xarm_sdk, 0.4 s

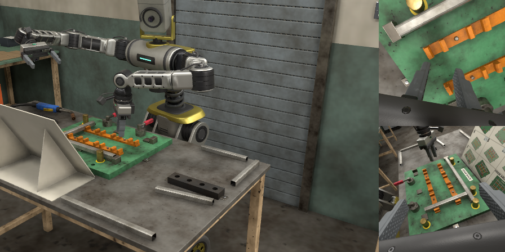R 437 -270 304, 2 91 -42, 100 -2 0, 110. L 398 175 109, 5 -11 -99, -47 -88 7, 37. Base. Camera 1321 1393 726, -68 -63 -36, -69 73 2
right.set_servo_cartesian([436.7, -270.5, 303.5, -179.6, -65.1, 88.4])
right.set_gripper_position(850)
left.set_servo_cartesian([397.8, 174.5, 109.4, 175.8, -5.3, -27.6])
left.set_gripper_position(283)
base.move(0.0, 0.0, 0.0)

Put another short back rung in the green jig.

right.set_servo_cartesian([436.6, -270.4, 303.6, -179.7, -65.0, 88.4])
left.set_servo_cartesian([342.9, 258.6, 117.6, 175.1, -15.3, -39.7])
base.move(-0.1, 0.0, 0.0)
